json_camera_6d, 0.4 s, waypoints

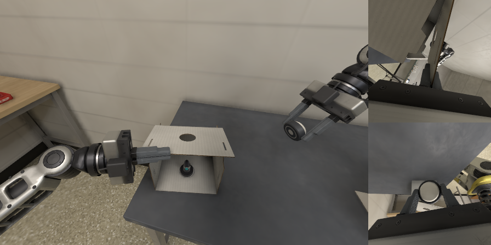R 306 18 407, -53 74 42, 27 61 -74, 54. L -44 72 347, 98 -5 18, 2 -93 -38, 1. Base. Head -17 40. Camera 466, 0 -77 -64
{"right": {"position": [0.306, 0.018, 0.407], "rotation": [0.807, 0.277, 0.521, 0.270, 0.612, -0.743], "gripper": 0.054}, "left": {"position": [-0.044, 0.072, 0.347], "rotation": [-0.185, -0.375, 0.908, 0.019, -0.926, -0.378], "gripper": 0.001}, "base": [0.000, 0.000, 0.000], "head": [-0.293, 0.696]}

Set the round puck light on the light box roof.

{"right": {"position": [0.212, 0.016, 0.353], "rotation": [0.588, 0.492, 0.642, 0.287, 0.616, -0.734], "gripper": 0.044}, "left": {"position": [-0.044, 0.095, 0.359], "rotation": [-0.178, -0.522, 0.834, 0.013, -0.849, -0.528], "gripper": 0.000}, "base": [0.000, 0.000, 0.000], "head": [-0.292, 0.696]}
